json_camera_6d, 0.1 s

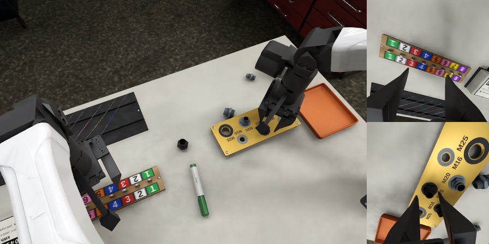R 239 9 628, 3 47 88, -86 -44 26, 41. L -181 161 488, -1 50 86, -83 47 -29, 75. Camera 612, -3 -47 -88
{"right": {"position": [0.239, 0.009, 0.628], "rotation": [-0.514, 0.765, -0.388, -0.857, -0.441, 0.265], "gripper": 0.041}, "left": {"position": [-0.181, 0.161, 0.488], "rotation": [0.554, 0.723, -0.412, -0.832, 0.474, -0.288], "gripper": 0.075}}

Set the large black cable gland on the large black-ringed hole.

{"right": {"position": [0.258, 0.001, 0.600], "rotation": [-0.485, 0.777, -0.401, -0.874, -0.412, 0.259], "gripper": 0.041}, "left": {"position": [-0.154, 0.141, 0.503], "rotation": [0.708, 0.617, -0.344, -0.706, 0.608, -0.363], "gripper": 0.057}}
